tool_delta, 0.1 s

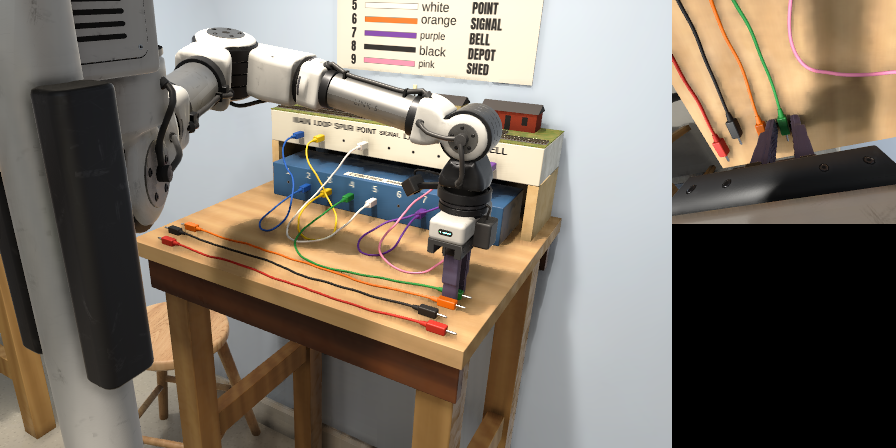R 170 394 714, 0 100 1, 53 -1 85, 20. Base. Camera 407, 0 38 92, 100 -1 0

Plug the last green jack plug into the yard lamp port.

R500500500500500500480
